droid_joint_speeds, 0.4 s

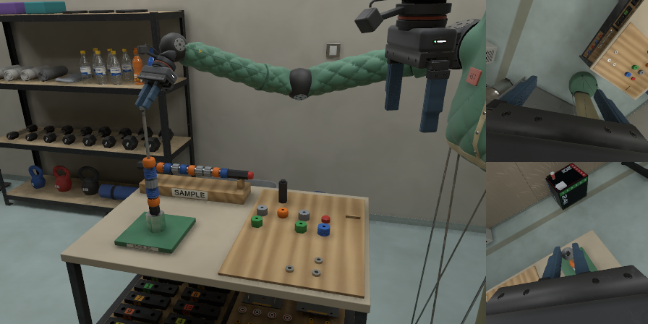R joints 69 29 -46 69 -103 70 -24, 1076 -180 1224, 45 55 -71, 77 -63 0, 21. L joints 142 76 -123 123 108 -98 44, 574 445 1343, 0 0 -100, 0 -100 0, 110. Torso joints 811. Base. Camera 861 1014 1503, -6 -93 -37, -100 7 -2

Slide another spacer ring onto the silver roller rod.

[-0.02, -0.01, -0.01, -0.01, -0.01, -0.03, -0.01, 0.89, 0.00, 0.00, 0.00, 0.00, 0.00, 0.00, 0.00, 0.00, 0.000, 0.000, 0.000, 0.000]
